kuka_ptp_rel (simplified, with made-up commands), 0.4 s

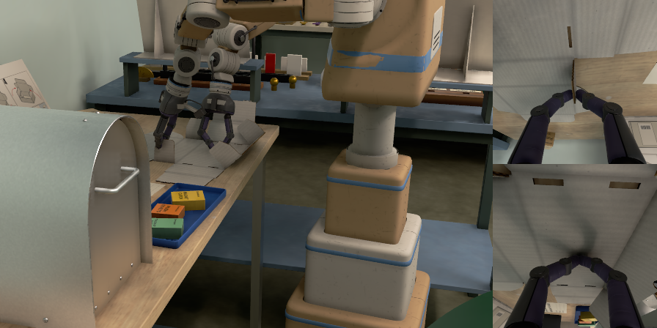R joints 80 -2 -112 58 -49 10 -28, 431 -4 15, 0 33 -94, -100 -4 -1, 0, tips 0 1 142, 0 12 143. L joints 89 4 -119 67 -53 -8 68, 525 114 56, 34 -4 -94, -2 100 -5, 0, tips 0 8 147, 0 -8 148. Torso joints 539. Base. Camera -248 1589 580, 32 -89 -33, -94 -35 2

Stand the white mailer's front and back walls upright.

R: PTP_REL {A1 0.01, A2 0.02, A3 0.02, A4 0.07, A5 -0.01, A6 -0.05, A7 0.03}
L: PTP_REL {A1 0.76, A2 1.10, A3 0.78, A4 2.87, A5 -0.85, A6 -0.57, A7 1.27}
L: SET_thumb({thumb_x 0.0, thumb_y -7.7, thumb_z -6.3})
L: SET_index({index_x 0.0, index_y 14.7, index_z -9.2})
